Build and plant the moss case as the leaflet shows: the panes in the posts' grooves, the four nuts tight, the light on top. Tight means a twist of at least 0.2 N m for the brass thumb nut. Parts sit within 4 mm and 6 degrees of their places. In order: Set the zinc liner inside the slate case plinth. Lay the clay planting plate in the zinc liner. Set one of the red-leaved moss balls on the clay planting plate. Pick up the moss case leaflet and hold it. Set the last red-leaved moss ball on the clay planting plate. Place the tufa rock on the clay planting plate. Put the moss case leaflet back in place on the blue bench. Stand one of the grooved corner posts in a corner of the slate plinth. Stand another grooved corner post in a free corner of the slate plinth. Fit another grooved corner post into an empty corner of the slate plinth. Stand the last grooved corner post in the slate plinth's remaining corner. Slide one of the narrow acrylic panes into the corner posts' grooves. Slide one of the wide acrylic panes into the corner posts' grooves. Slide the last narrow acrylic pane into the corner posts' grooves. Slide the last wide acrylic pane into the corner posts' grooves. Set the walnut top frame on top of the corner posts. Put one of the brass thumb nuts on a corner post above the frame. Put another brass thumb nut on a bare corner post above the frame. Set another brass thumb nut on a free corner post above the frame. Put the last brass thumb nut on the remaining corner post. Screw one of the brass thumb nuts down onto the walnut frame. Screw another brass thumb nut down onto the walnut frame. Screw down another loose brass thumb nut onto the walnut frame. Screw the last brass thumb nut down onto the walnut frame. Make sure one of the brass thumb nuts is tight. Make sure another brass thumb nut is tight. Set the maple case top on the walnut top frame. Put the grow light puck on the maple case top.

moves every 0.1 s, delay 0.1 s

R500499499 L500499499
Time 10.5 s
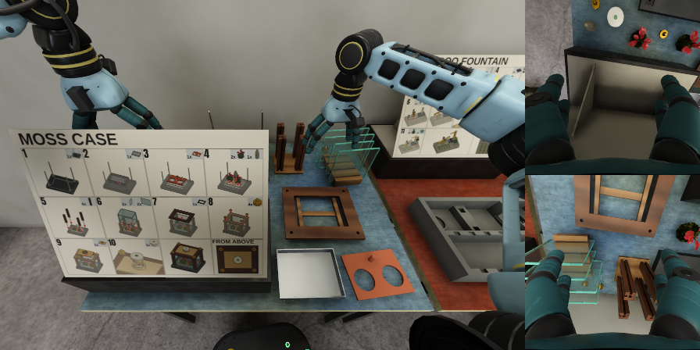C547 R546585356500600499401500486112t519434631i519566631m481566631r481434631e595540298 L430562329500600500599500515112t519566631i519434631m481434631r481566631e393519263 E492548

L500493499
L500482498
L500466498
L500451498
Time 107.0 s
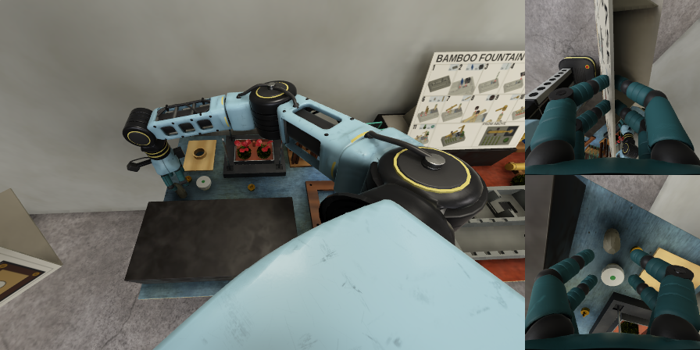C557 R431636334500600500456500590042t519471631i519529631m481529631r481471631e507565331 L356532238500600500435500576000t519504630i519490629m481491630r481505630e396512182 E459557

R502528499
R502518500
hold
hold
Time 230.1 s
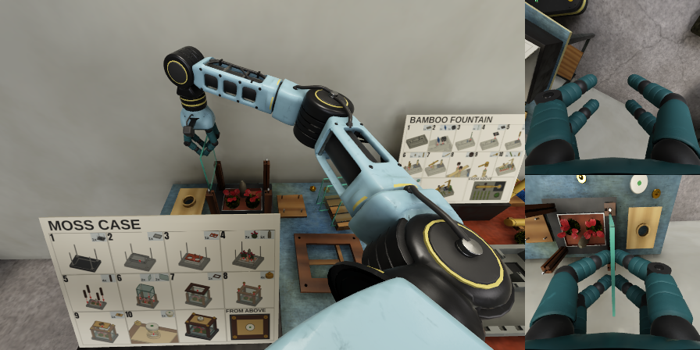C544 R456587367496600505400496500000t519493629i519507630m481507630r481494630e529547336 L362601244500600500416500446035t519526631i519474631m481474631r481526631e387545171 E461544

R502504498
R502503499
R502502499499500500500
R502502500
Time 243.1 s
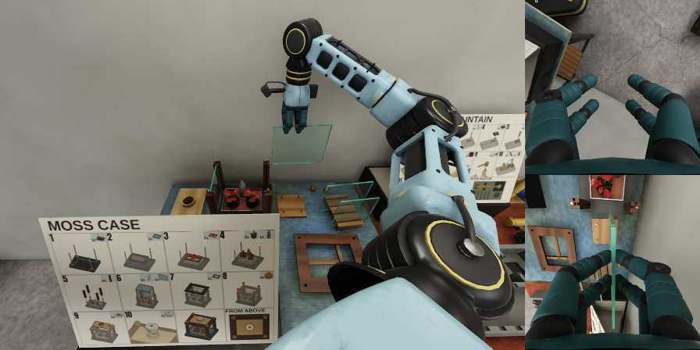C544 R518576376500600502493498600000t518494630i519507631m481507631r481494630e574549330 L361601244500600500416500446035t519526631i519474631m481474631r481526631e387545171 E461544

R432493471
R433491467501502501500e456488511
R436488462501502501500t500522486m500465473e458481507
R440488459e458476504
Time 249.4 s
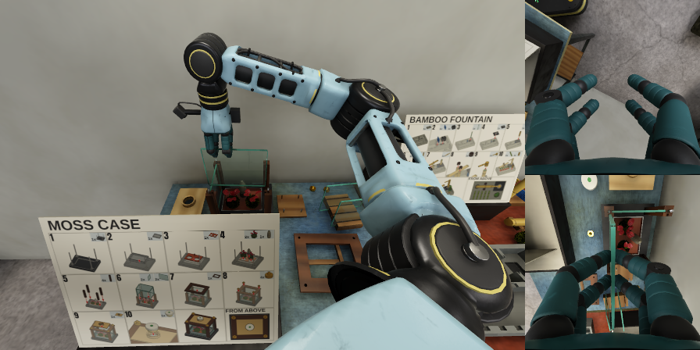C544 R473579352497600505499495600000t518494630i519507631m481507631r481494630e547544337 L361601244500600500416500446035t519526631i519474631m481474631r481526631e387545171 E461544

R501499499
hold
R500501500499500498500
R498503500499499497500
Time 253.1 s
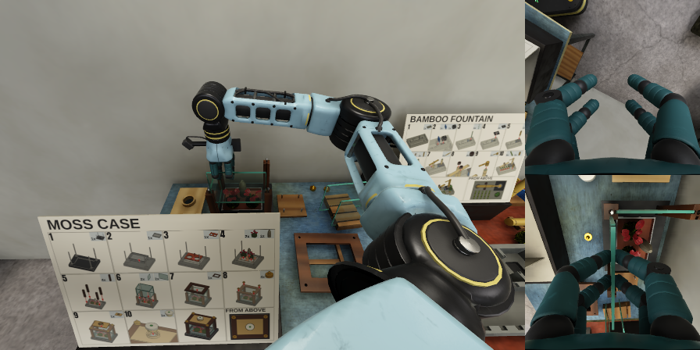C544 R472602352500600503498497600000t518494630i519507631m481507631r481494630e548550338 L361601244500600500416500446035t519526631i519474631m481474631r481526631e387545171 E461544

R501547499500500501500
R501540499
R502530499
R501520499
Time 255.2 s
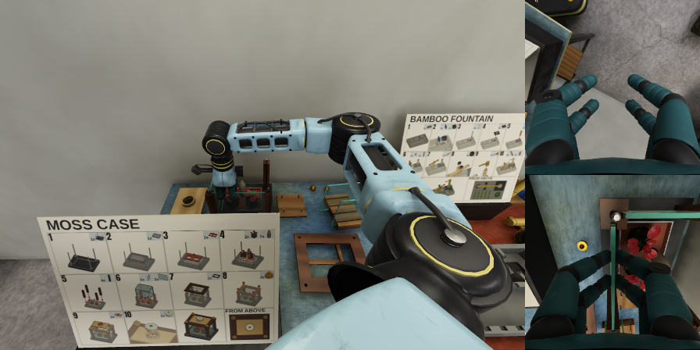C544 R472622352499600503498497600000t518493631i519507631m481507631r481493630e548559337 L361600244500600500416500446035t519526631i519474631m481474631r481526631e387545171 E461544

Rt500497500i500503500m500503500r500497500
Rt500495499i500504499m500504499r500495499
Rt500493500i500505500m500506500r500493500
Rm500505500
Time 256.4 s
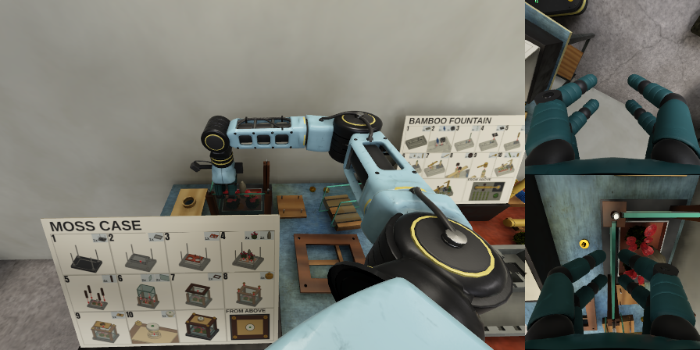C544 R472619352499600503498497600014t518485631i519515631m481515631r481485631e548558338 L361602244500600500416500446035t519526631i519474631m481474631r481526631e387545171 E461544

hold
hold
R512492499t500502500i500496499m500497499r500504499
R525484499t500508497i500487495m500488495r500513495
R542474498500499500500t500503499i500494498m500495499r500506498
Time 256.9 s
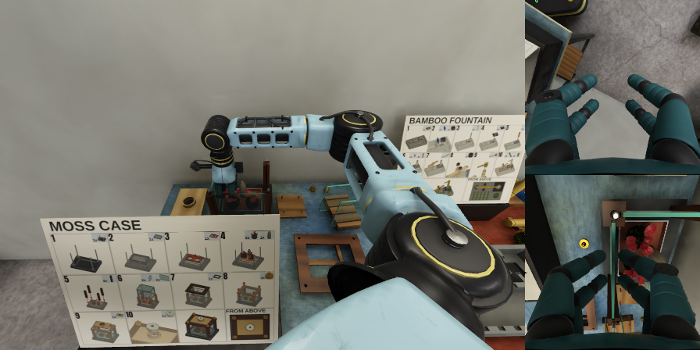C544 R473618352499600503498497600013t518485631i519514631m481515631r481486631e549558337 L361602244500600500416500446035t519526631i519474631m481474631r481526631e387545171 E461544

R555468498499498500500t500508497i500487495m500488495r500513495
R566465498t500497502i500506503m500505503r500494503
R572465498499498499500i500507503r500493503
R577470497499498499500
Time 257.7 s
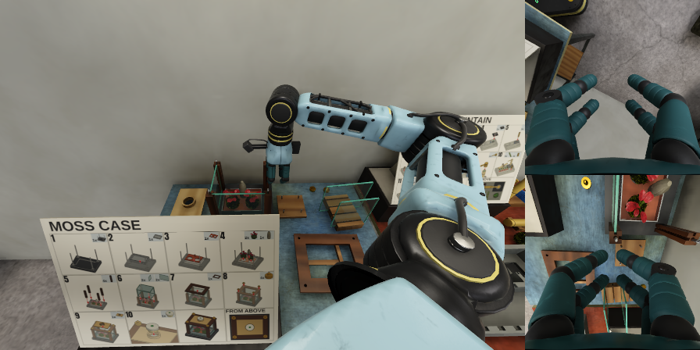C544 R512600351498600503494497600009t518487631i519513631m481513631r481487631e585553323 L361602244500600500416500446035t519526631i519474631m481474631r481526631e387545171 E461544

R585498496e545508444 Le500503500
R584499496499497499500e539509441
R584500496499498499500e532507442
R584501496499498499500e525508444
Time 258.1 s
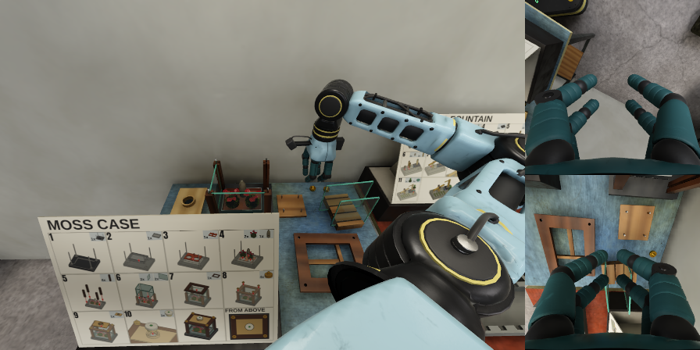C544 R539598351499600501492498600010t518487631i519513631m481513631r481487631e601554305 L361601244500600500416500446035t519526631i519474631m481474631r481526631e386545171 E461544

R583503496499498498500
R576512497499498498500
R565523497499498498500
R544531498
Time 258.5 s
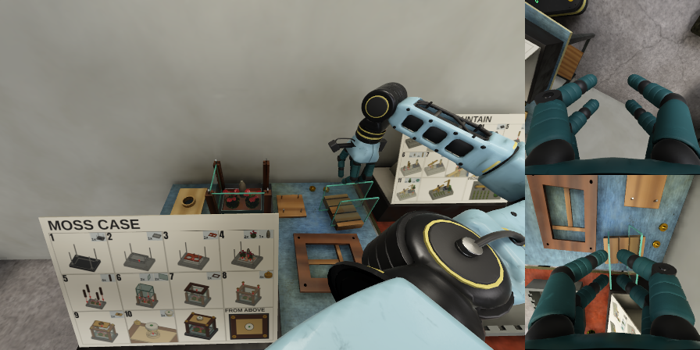C544 R565600350499600501489499599010t518487631i519513631m481513631r481487631e609557287 L361601244500600500416500446035t519526631i519474631m481474631r481526631e386545172 E461544

R524533498499499499500
R510524498
hold
hold
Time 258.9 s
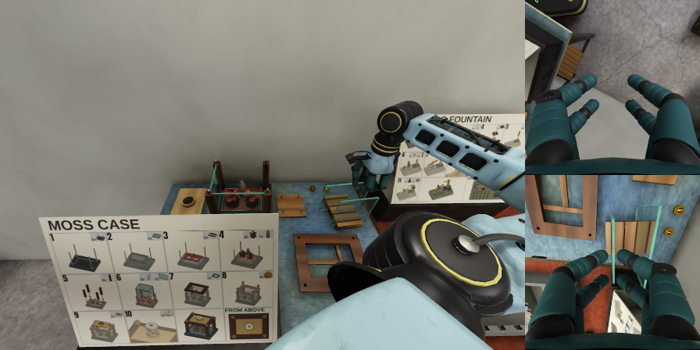C544 R576609349500600499488501599010t518487631i519513631m481513631r481487631e610557281 L361601244500600500416500446035t519526631i519474631m481474631r481526631e386545172 E461544

hold
hold
hold
R501509500501500500500t500498500i500502500m500502500r500498500
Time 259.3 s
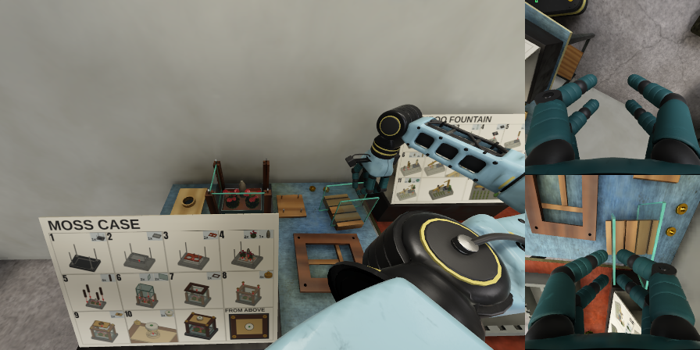C544 R576611349500600499488501599010t518487631i519513631m481513631r481487631e610557281 L361601244500600500416500446035t519526631i519474631m481474631r481526631e386545172 E461544

R501519501e500503500
R501530501e500504500
R501535500e499505503
R500534500
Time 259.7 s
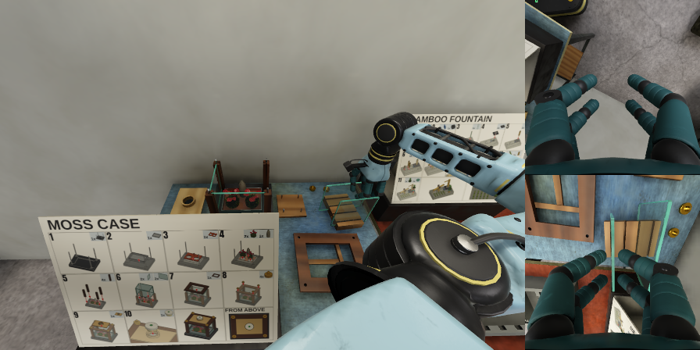C544 R577617350500600500488500599013t518485631i519515631m481515631r481486631e610557281 L361601244500600500416500446035t519526631i519474631m481474631r481526631e386545172 E461544

R500529499
R500524499
R501520499
R501514499
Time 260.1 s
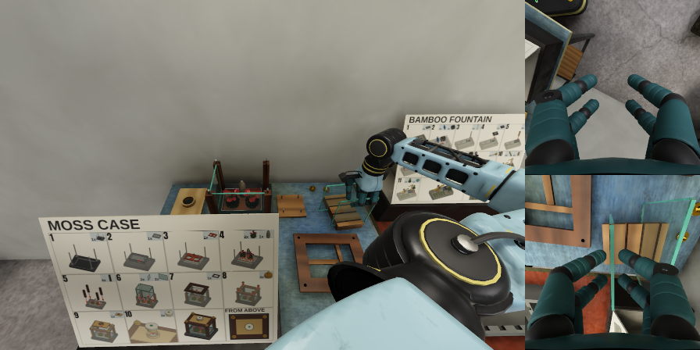C544 R577627350500600500488500599013t518485631i519515631m481515631r481485631e610558282 L361601244500600500416500446035t519526631i519474631m481474631r481526631e386545172 E461544

hold
hold
hold
hold
Rt500505500i500495500m500494500r500506500
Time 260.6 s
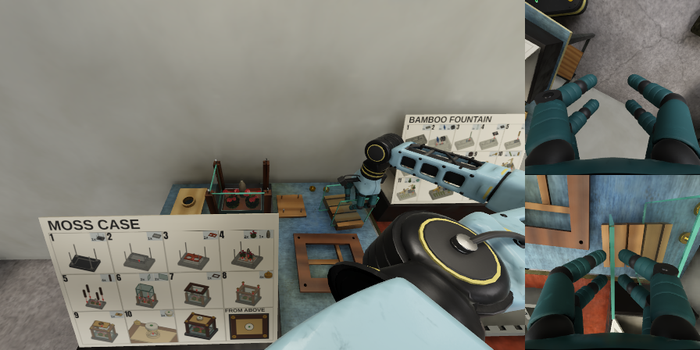C544 R577630350500600500488500599013t518485631i519515631m481515631r481485631e610558283 L361601244500600500416500446035t519526631i519474631m481474631r481526631e386545172 E461544

hold
Rt500505500i500495500m500494500r500506500
Rt500505500i500495500m500494500r500506500
Rt500505500i500495500m500494500r500506500
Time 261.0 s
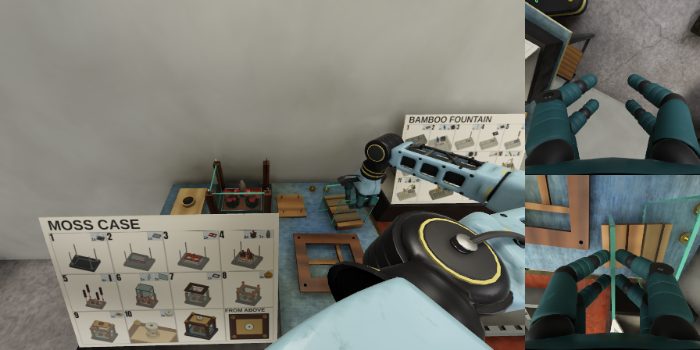C544 R577630350500600500488500599003t518490631i519510631m481509632r481491631e610558283 L361601244500600500416500446035t519526631i519474631m481474631r481526631e386545172 E461544

Rt500501499i500499499m500498499r500502499
Rt500509495i500485493m500484492r500516492
Rt500518489i500472482m500471481r500529481
Rt500524485i500464474m500463472r500536472
hold
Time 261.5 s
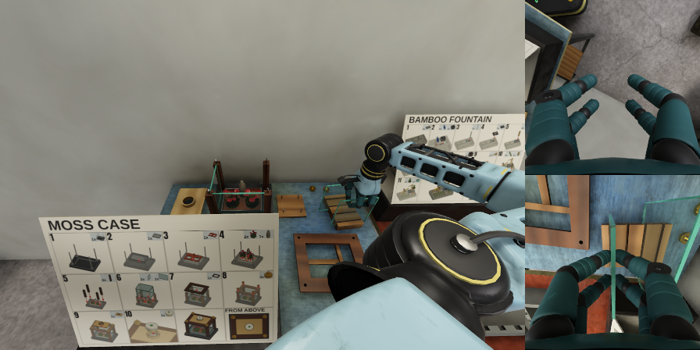C544 R577630350500600500488500599000t518493630i519508631m481508631r481493631e610558283 L361601244500600500416500446035t519526631i519474631m481474631r481526631e386545172 E461544

Ri500466475
Rr500535474
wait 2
R500488499
R500475499
R500461498e501501494
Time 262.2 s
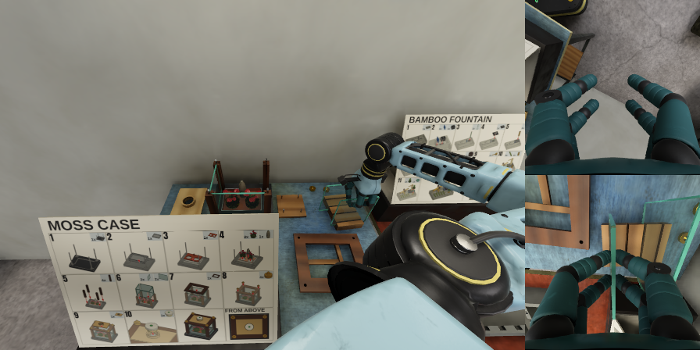C544 R577628350500600500488500599000t518494630i519507631m481507631r481494631e609558282 L361601244500600500416500446035t519526631i519474631m481474631r481526631e386545172 E461544

R500451498
R498441499500499500500
R494434501500496500500
R484432503500490500500e497497517
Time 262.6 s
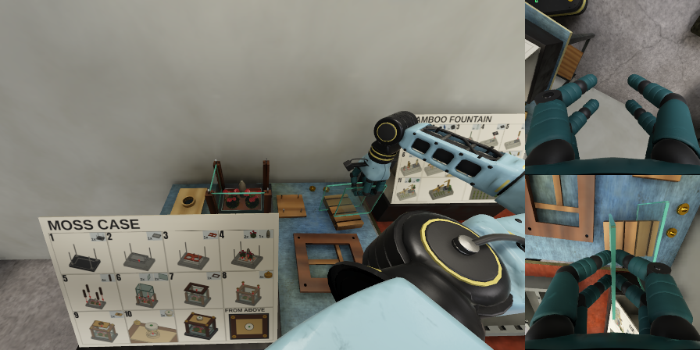C544 R576612350500600501487499599000t518494630i519507631m481507631r481494631e610557281 L361601244500600500416500446035t519526631i519474631m481474631r481526631e386545172 E461544

R472435506500483500500e494492529
R457444510500476500500t501522487e490490540
R446454513501469500500
R437465515501464500500
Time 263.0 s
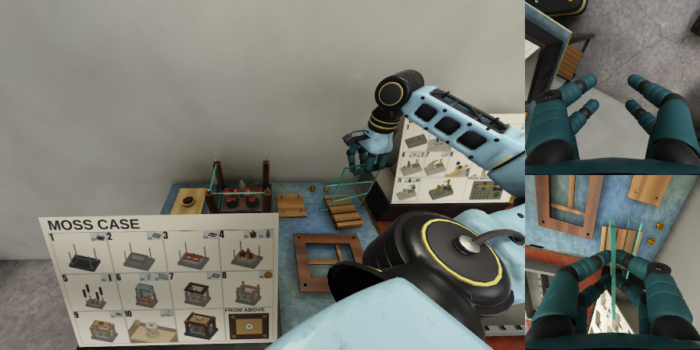C544 R567592352500600501469499595000t519494630i519507631m481507631r481494631e608555288 L361601244500600500416500446035t519526631i519474631m481474631r481526631e386545172 E461544

R433472515501462500500
R431476515501461501500
R431477515501460501500
R431478516501460501500
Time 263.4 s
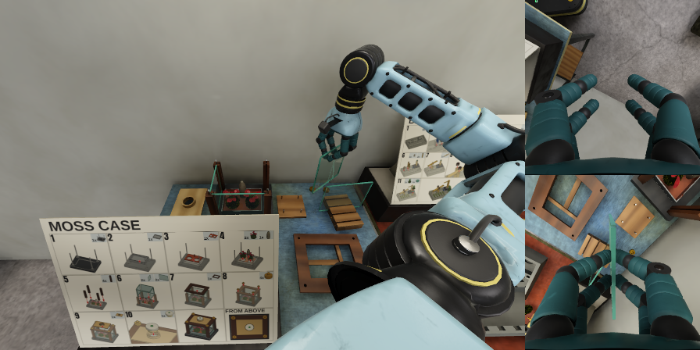C544 R545583358499600502432498573000t519494630i519507631m481507631r481494631e601553305 L361602244500600500416500446035t519526631i519474631m481474631r481526631e386545171 E461544

R430478516501460501500
R430478516501461502500
R431480516501461502500
R435489515501463502500
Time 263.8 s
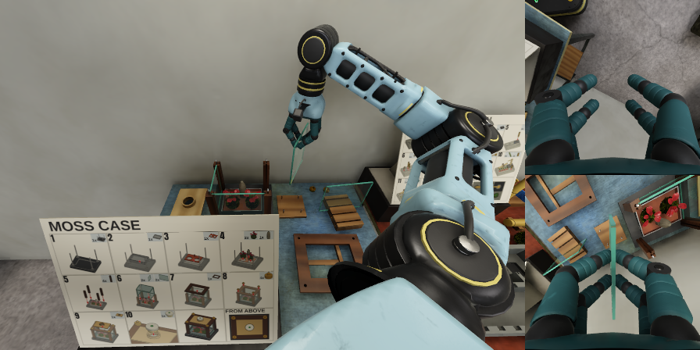C544 R522576363497600501407497536000t519494630i519507631m481507631r481494631e586551322 L361602244500600500416500446035t519526631i519474631m481474631r481526631e386545171 E461544

R442501513501467501500
R460514509501476501500
R478523505
R493520502
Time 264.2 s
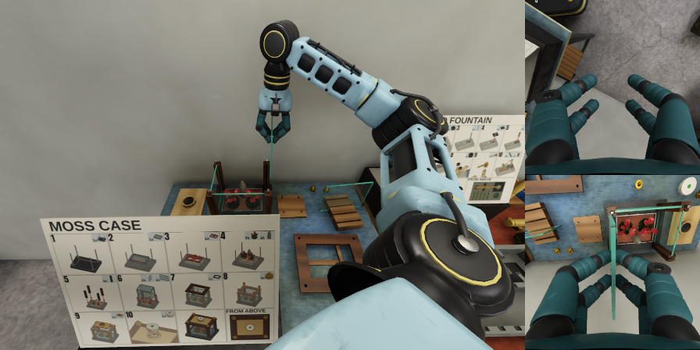C544 R505577368496600500400496502000t519494630i519507631m481507631r481494631e570550332 L361602244500600500416500446035t519526631i519474631m481474631r481526631e387545171 E461544

hold
hold
Rt500521487i500466474m500464471r500535473
hold
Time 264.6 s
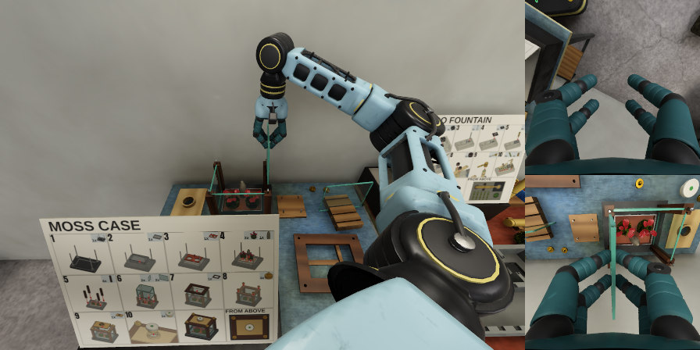C544 R504581368496600500400496500000t519494630i519507630m481507631r481494631e569551332 L361602244500600500416500446035t519526631i519474631m481474631r481526631e386545171 E461544

hold
R501501499
R501503499501499500500
R500505500502498500500
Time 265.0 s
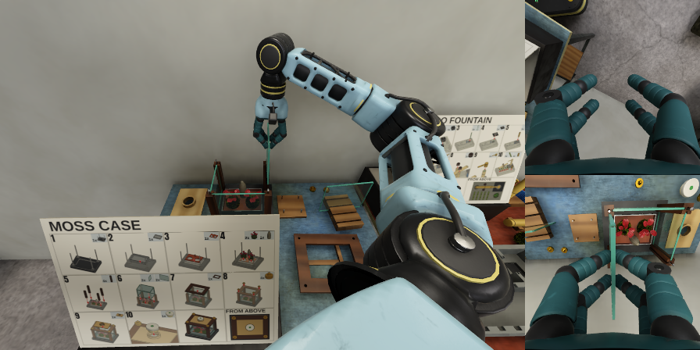C544 R504581368495600500400495500000t519494630i519507630m481507631r481494631e569551332 L361602244500600500416500446035t519526631i519474631m481474631r481526631e387545171 E461544

R500506499
R500506498502499500500
R501506497502500500500
R501506497502500500500
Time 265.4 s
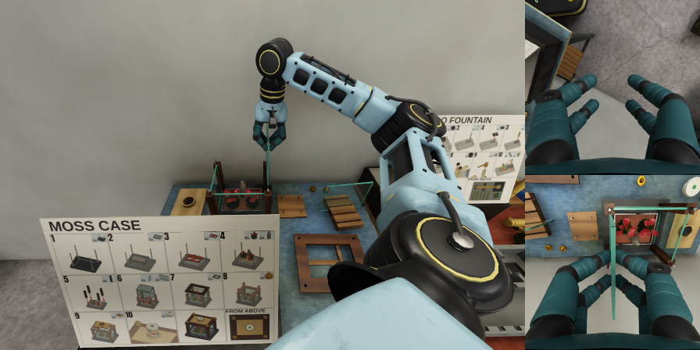C544 R504583368496600502400496498000t519494630i519507630m481507631r481494631e570552332 L361602244500600500416500446035t519526631i519474631m481474631r481526631e387545171 E461544

R501507497502500501500
R500507498
R501507498
R501507499501500500500
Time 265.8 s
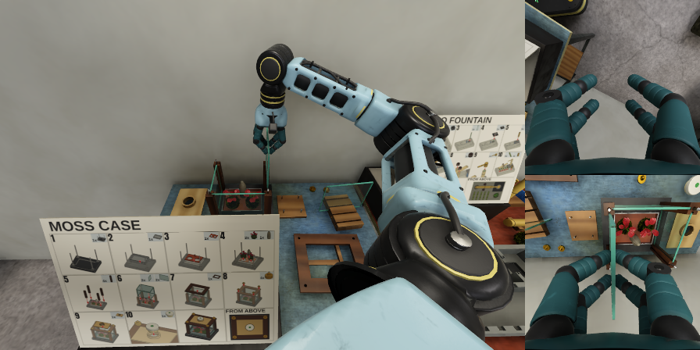C544 R503586368495600504400495498000t519494630i519507630m481507631r481494631e571553331 L361602244500600500416500446035t519526631i519474631m481474631r481526631e387545171 E461544

R501507499
R501507499
R501506498
R501506498
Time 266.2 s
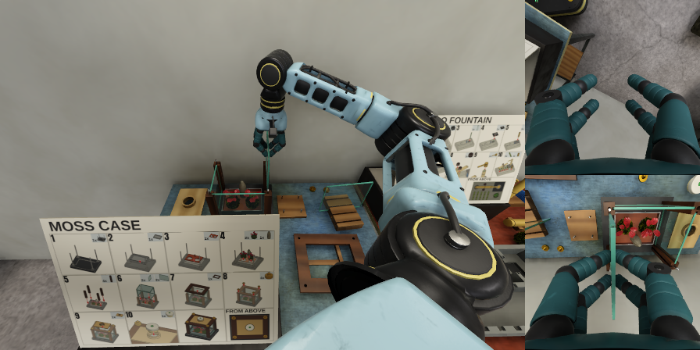C544 R504588368495600505400495498000t519494630i519507630m481507631r481494631e572553331 L361602244500600500416500446035t519526631i519474631m481474631r481526631e387545171 E461544

R501505498t500521488
R501504498
R500503498e500497500 Le500499502
R500503498499500500500
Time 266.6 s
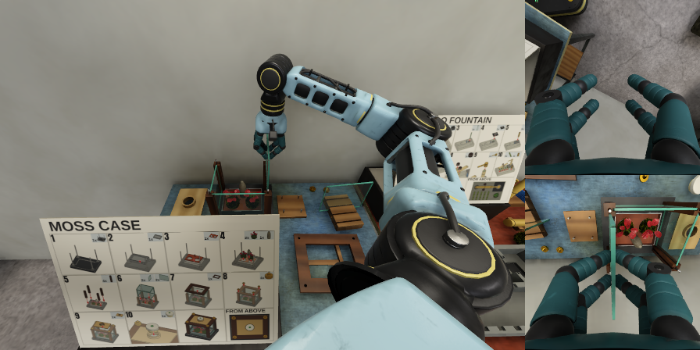C544 R504590367495600505400495498000t518494630i519507630m481507631r481494631e573554331 L361602244500600500416500446035t519526631i519474631m481474631r481526631e387545171 E461544

R501502499
R501502501498500500500
R501503502498500500500
R501504503497500500500
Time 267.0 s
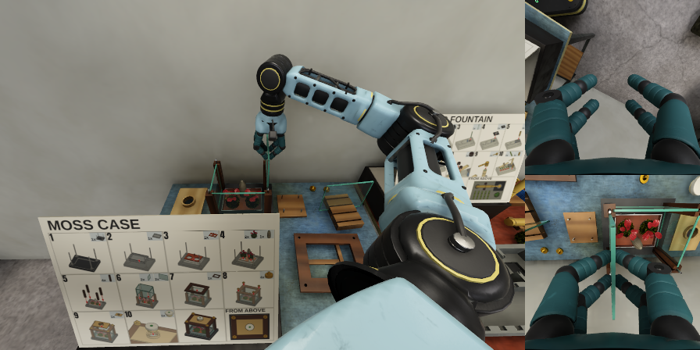C544 R504590368495600503400495498000t518494630i519507630m481507631r481494631e573552331 L361601244500600500416500446035t519526631i519474631m481474631r481526631e387544171 E461544

R501505503
R500504502498500500500
R500502501
hold
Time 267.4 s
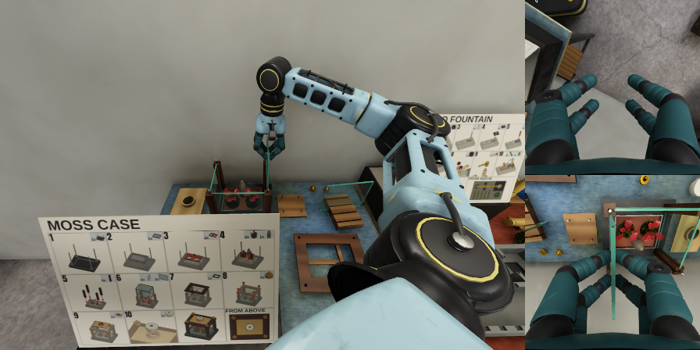C544 R504592369495600501400495498000t518494630i519507630m481507631r481494631e572553331 L361601244500600500416500446035t519526631i519474631m481474631r481526631e387544171 E461544

hold
R501511499
R501523499
R501537499
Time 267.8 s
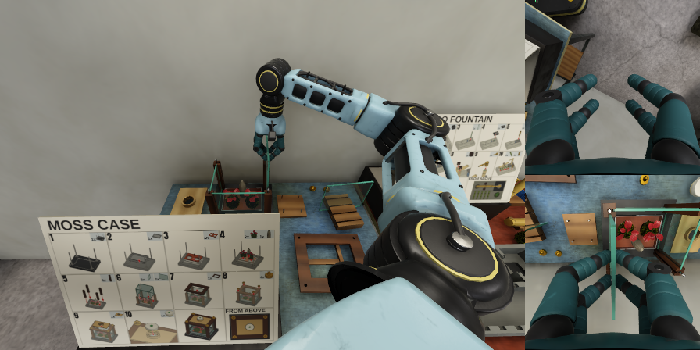C544 R503594369495600500400495498000t518494630i519507630m481507631r481494631e572553331 L361601244500600500416500446035t519526631i519474631m481474631r481526631e387544171 E461544

R501545499
R501549499
R501551499
R501547499
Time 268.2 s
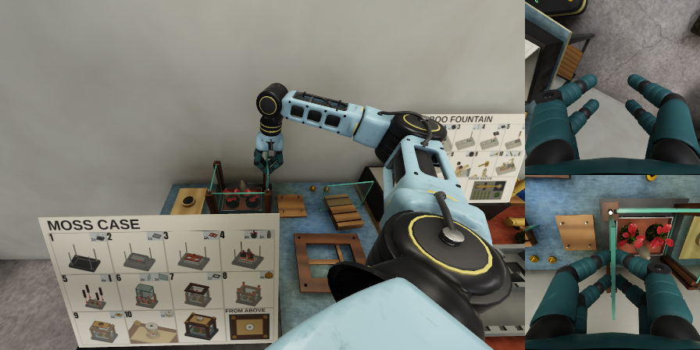C544 R503609369496600500400496499000t518494630i519507630m481507631r481494631e573556331 L361601244500600500416500446035t519526631i519474631m481474631r481526631e387544171 E461544

R501541499
R501530499500500500500
R501520499
R501512499
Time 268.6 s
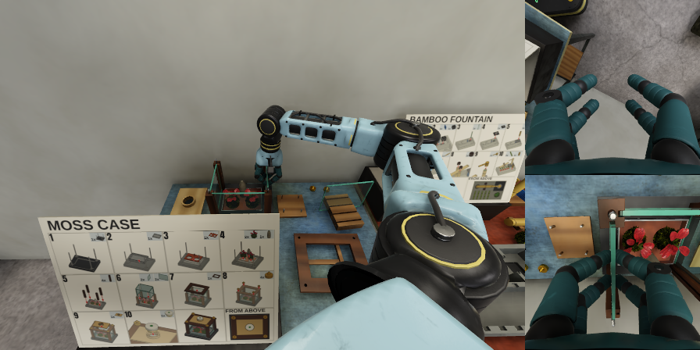C544 R504622369496600500400496499000t518494630i519507630m481507631r481494631e573560331 L361601244500600500416500446035t519526631i519474631m481474631r481526631e387544171 E461544

R500508499t500520489
R500505499
hold
hold
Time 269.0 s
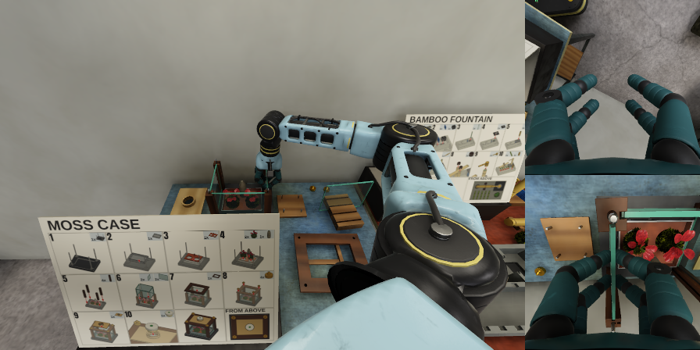C544 R503625369496600500400496499000t518493630i519507630m481507631r481494631e572561331 L361601244500600500416500446035t519526631i519474631m481474631r481526631e387544171 E461544

R501500499
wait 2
Rt500511495i500481489m500479488r500520488
Rt500501500i500501500m500499500r500499500
Rt500498500i500502500m500502500r500498500
Rt500496500i500504500m500504500r500496500
Rt500494500i500505500m500506500r500493500
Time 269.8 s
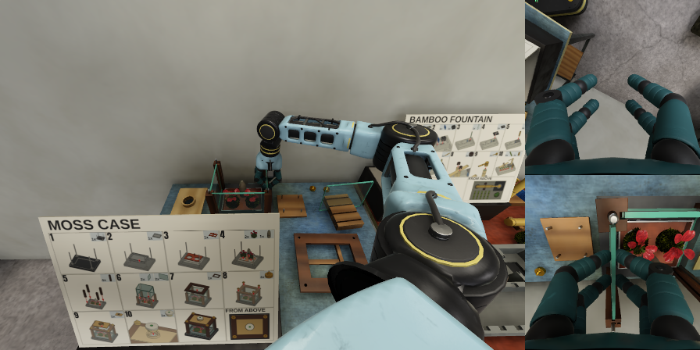C544 R503625369496600500400496499002t518491630i519510631m481509632r481491631e572561331 L361601244500600500416500446035t519526631i519474631m481474631r481526631e387544171 E461544

Rt500493500i500506500m500506499r500493500
Rt500496501i500504501m500504500r500496500
hold
R501494499
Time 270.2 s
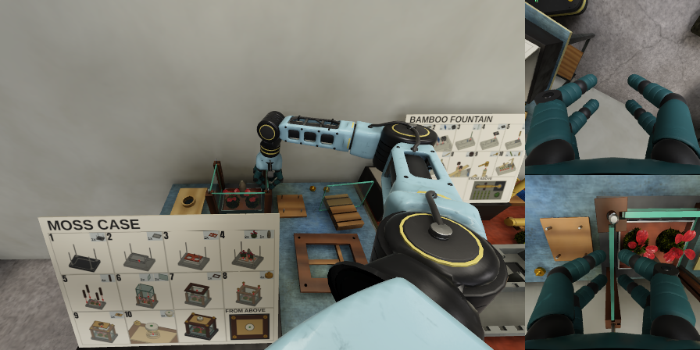C544 R504625369496600500400496499014t518485631i519515631m481515631r481485631e572561331 L361601244500600500416500446035t519526631i519474631m481474631r481526631e387544171 E461544

R501485499
R501481500
hold
hold
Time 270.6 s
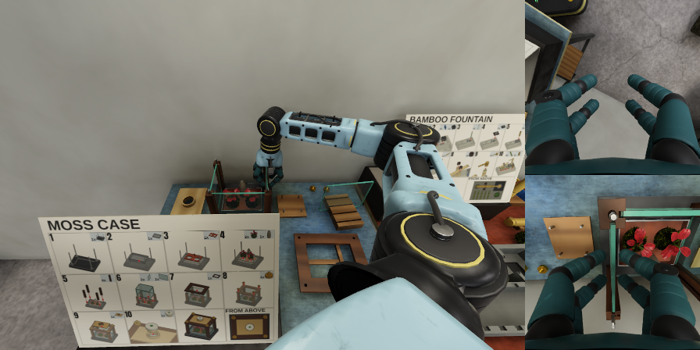C544 R504621369496600500400496499015t518485631i519515632m481515631r481485631e573560331 L361601244500600500416500446035t519526631i519474631m481474631r481526631e387544171 E461544

R500497499
hold
hold
R504486499500502500500t500501499i500498499m500499499r500501499
R511475499500506500500t500505498i500492497m500493498r500507498
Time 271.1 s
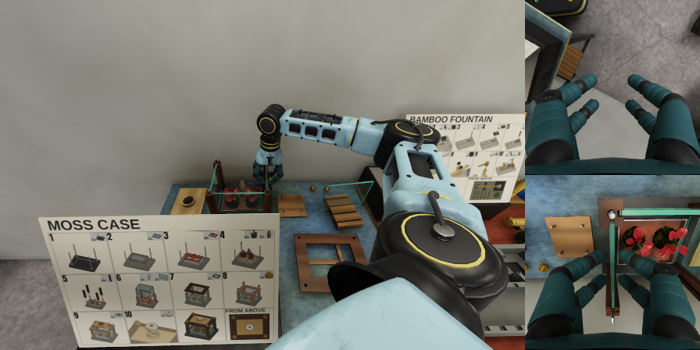C544 R503620369496600500400496499015t518485631i519515632m481515631r481485631e573560331 L361601244500600500416500446035t519526631i519474631m481474631r481526631e387544171 E461544

R530470498500518500500t500501500i500498500m500499500r500501500
R552473497499532499500t500505498i500492497m500492497r500507497
R571480497499544499500t500509497i500486494m500486494r500514494
R581484497499550499500t500499501i500502501m500502501r500498501
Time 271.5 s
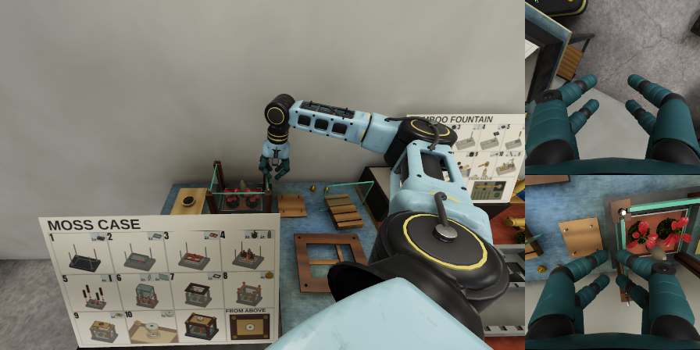C544 R511612369496600501401496515007t518488630i519511630m481511630r481489630e579557327 L361601244500600500416500446035t519526631i519474631m481474631r481526631e387544171 E461544

R585485496499553499500
R586483496498554498500
R586481496498555498500e536492458
R585482496498554498500
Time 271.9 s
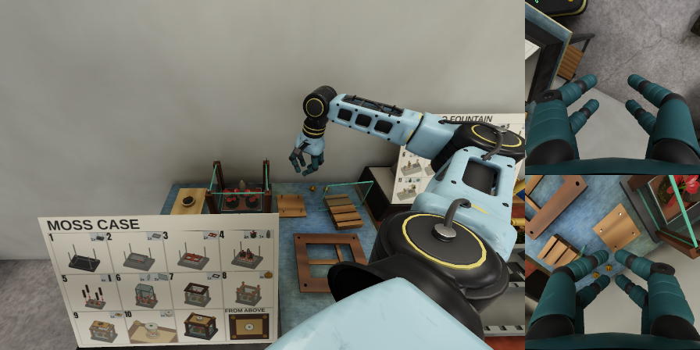C544 R537607368497600502425497566007t518488631i519511631m481512631r481488630e594553314 L361601244500600500416500446035t519526631i519474631m481474631r481526631e386544171 E461544

R579491496498551499500
R571504496498545499500
R550518497499531499500
R528526498499517499500
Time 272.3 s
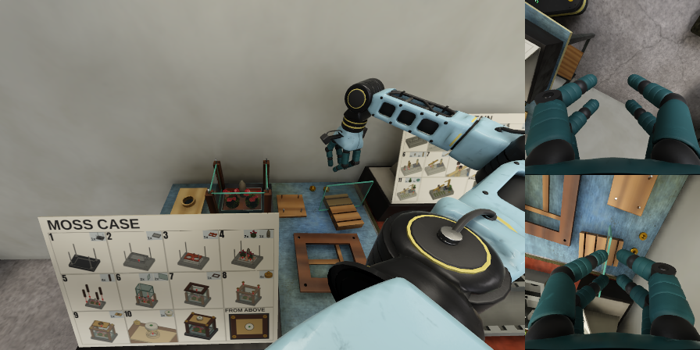C544 R563603367499600500473500596009t518487631i519512631m481513631r481487631e603551301 L361601244500600500416500446035t519526631i519474631m481474631r481526631e386544172 E461544

R511522499500507499500
hold
R501504499
hold
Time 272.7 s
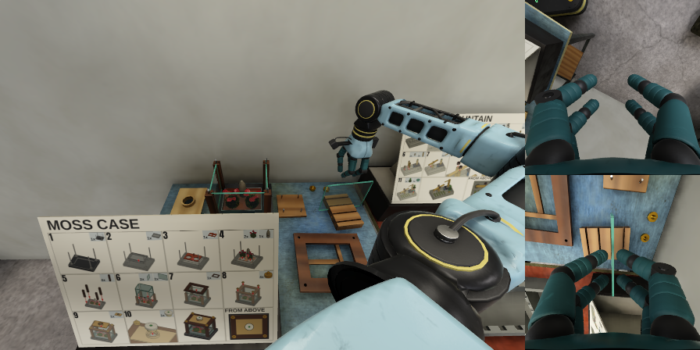C544 R570610367500600499488501599009t518487631i519512631m481513631r481487631e604551299 L361601244500600500416500446035t519526631i519474631m481474631r481526631e386544171 E461544

hold
hold
R499509499t500498500i500502500m500502500r500498500
R499520499
